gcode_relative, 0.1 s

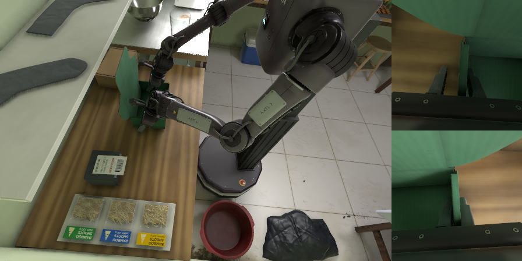R 575 -116 33, 43 -5 -90, 1 -100 6, 11. L 579 118 24, 45 6 -89, -1 -100 -7, 34. Base. Camera 395 626 824, -8 -53 -85, -100 -1 10

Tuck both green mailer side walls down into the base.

T1 G91 G1 X0.1 Y0.3 Z0.3 A-0.3 B0.2 C-0.1 S8.9
